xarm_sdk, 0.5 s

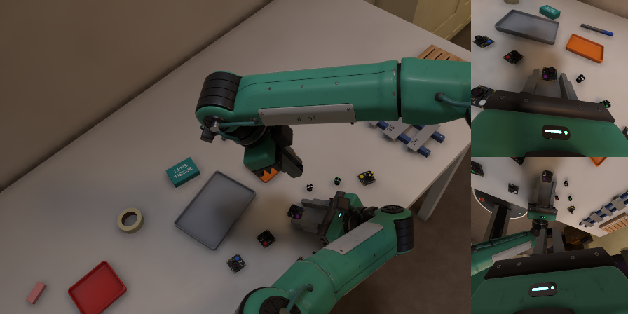R 671 -69 215, -35 -36 -86, 72 -69 0, 13. L 664 -82 14, 82 33 -46, 37 -93 0, 43. Camera 360 204 870, 51 -26 -82, -62 -77 -13
right.set_servo_cartesian([670.6, -69.2, 215.4, -179.8, 30.2, 46.1])
right.set_gripper_position(100)
left.set_servo_cartesian([664.0, -82.4, 14.5, 179.7, -62.6, 22.1])
left.set_gripper_position(332)

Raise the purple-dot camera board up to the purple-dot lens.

right.set_servo_cartesian([670.5, -69.4, 215.6, -179.9, 30.2, 46.1])
right.set_gripper_position(82)
left.set_servo_cartesian([663.9, -82.9, 14.4, 179.7, -62.6, 22.1])
left.set_gripper_position(177)
